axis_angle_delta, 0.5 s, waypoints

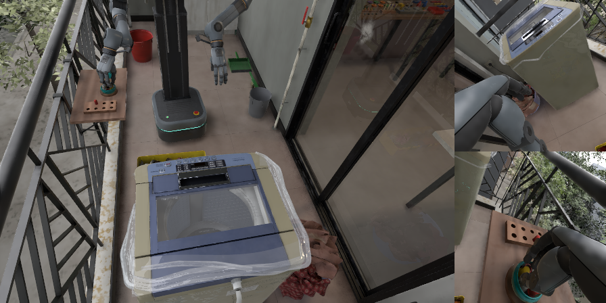R 499 -406 880, 6 -4 -100, 81 -59 7, 16, tips 16 30 123, 25 64 125, 6 62 124, -13 42 59. L 620 116 946, 0 0 -100, -100 0 0, 96, tips 17 13 122, 29 -106 123, 6 -107 125, -18 -107 121. Base. Camera 1742 -236 1770, -58 25 -77, 29 95 9

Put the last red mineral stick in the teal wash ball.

right position: 0.8 -0.8 2.0; gripper: 1.6; thumb: 0.0 -0.1 0.0; index: 0.0 0.0 0.0; middle: 0.0 0.1 0.0; ring: 0.0 -0.2 0.8
left position: 0.0 0.0 -0.1; rotation: 0.23 0.96 0.15 0.1
base: 0.0 0.0 0.0
